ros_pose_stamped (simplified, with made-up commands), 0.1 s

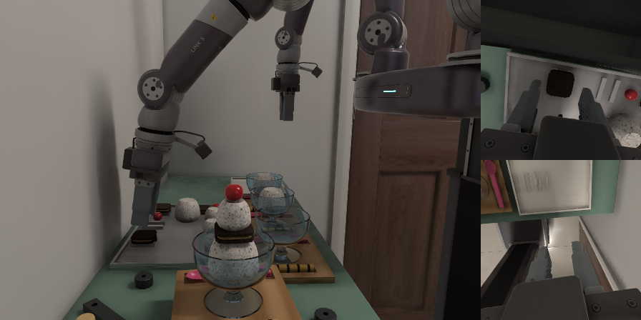R 274 -333 220, 0 0 -100, 11 -99 0, 30. L 601 100 66, 17 0 -99, 1 -100 0, 53. Base. Camera 448 701 272, -3 -98 -18, -100 3 1
right_pose: {position: {x: 0.2742, y: -0.3329, z: 0.2201}, orientation: {x: 0.998, y: 0.055, z: -0.001, w: 0.001}}
right_gripper: {position: 0.0302}
left_pose: {position: {x: 0.6010, y: 0.1003, z: 0.0662}, orientation: {x: 0.996, y: 0.003, z: 0.087, w: 0.001}}
left_gripper: {position: 0.0525}
base: {forward: 0.0000, left: 0.0000, turn_left: 0.000}

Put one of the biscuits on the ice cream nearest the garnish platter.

right_pose: {position: {x: 0.2745, y: -0.3328, z: 0.2201}, orientation: {x: 0.998, y: 0.055, z: -0.001, w: 0.001}}
left_pose: {position: {x: 0.6013, y: 0.1005, z: 0.0542}, orientation: {x: 0.996, y: 0.003, z: 0.087, w: 0.001}}
base: {forward: -0.0001, left: 0.0000, turn_left: 0.000}
